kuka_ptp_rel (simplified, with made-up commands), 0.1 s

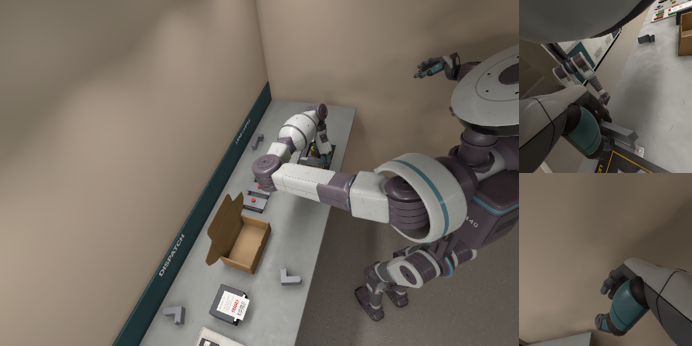R joints 45 94 -47 132 21 -50 149, 614 -438 368, 72 44 -54, 53 -85 0, 42, tips 22 27 153, 34 90 154, 9 89 154. L joints 79 37 -85 95 100 -103 -117, 557 151 118, 10 7 -99, 99 2 10, 24, tips 22 -36 153, 34 -81 155, 9 -79 155. Torso joints 564. Base. Camera -244 632 1204, 63 -12 -77, -38 -91 -17

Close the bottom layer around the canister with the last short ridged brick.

R: PTP_REL {A1 0.04, A2 0.12, A3 0.01, A4 0.05, A5 -0.01, A6 0.07, A7 0.09}
R: GRIP(42.3)
L: PTP_REL {A1 0.21, A2 -1.30, A3 0.04, A4 -1.05, A5 -0.02, A6 -0.40, A7 -0.34}
L: GRIP(8.9)
